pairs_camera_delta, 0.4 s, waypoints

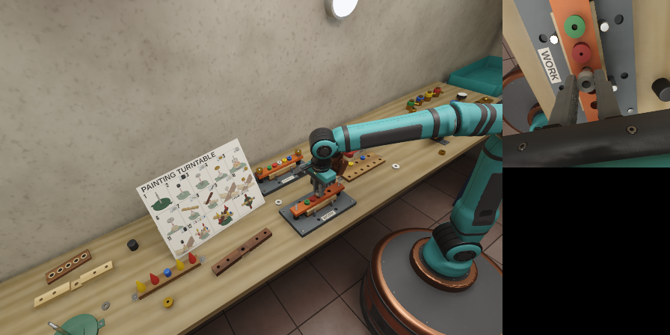R 259 92 1006, 10 77 64, -51 -51 70, 20. Base. Camera 840, -11 -76 -64

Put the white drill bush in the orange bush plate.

position x=+1 y=+5 z=+5 grip=-20 | base forward=+0 left=+0 turn_left=+0.0
